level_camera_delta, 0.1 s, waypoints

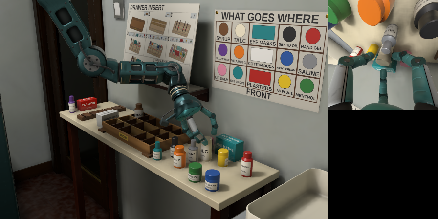R 130 435 1050, 52 85 -9, 17 0 99, 49, tips 0 -33 152, 29 17 152, -28 16 152. Base. Camera 1335, 0 31 95, 100 1 0

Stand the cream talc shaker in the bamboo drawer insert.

R500517500500499500500t500500500i500500500m500500500 B500500500
